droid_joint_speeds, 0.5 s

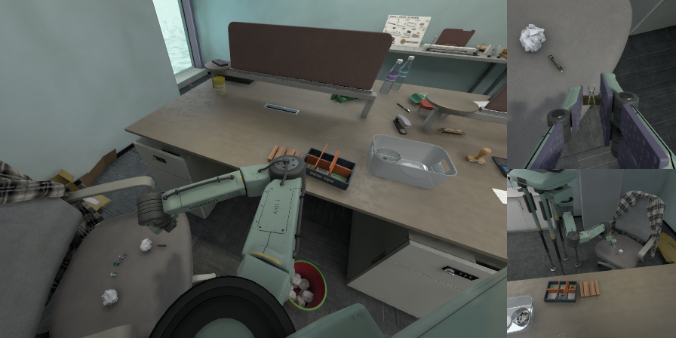R joints 45 83 -103 130 54 -76 -121, 651 154 700, 37 12 -92, 49 -87 8, 17. Torso joints 604. Base. Camera 231 -29 1335, 65 -25 -72, -36 -93 0

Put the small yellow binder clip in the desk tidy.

[0.57, 0.14, 0.23, 0.19, 0.14, -0.06, 0.15, 1.00, 0.000, 0.000, 0.000, 0.000]
